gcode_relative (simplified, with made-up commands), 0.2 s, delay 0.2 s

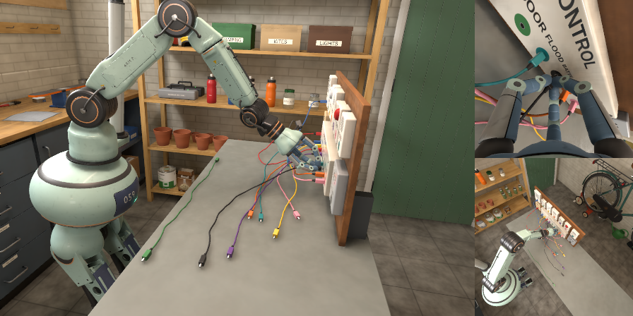R 672 102 103, 81 -2 -59, 27 -87 41, 4, tips 0 -12 145, 4 2 145, -12 7 145. Base. Camera 621 -855 477, -19 91 -36, 98 22 3

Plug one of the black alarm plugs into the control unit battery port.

G91 G1 X3.9 Y0.2 Z-1.5 A0.0 B0.0 C0.0 S0.0
M100 (index) -1.1 -1.0 -0.5
